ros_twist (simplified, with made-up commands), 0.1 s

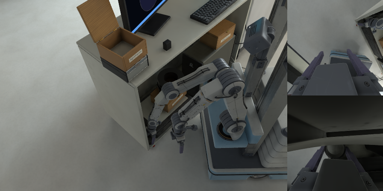R 759 -11 138, 16 12 -98, 59 -81 0, 66. L 559 249 575, 0 0 -100, 25 -97 0, 80. Camera 608 826 1753, 10 -62 -78, -99 -2 -11

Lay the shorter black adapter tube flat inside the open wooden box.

right_twist: {linear: {x: -0.140, y: 0.125, z: 0.094}, angular: {x: -0.06, y: 0.16, z: -0.01}}
right_gripper: {position: 0.056}
left_twist: {linear: {x: 0.000, y: 0.000, z: 0.000}, angular: {x: 0.00, y: 0.00, z: 0.00}}
left_gripper: {position: 0.080}
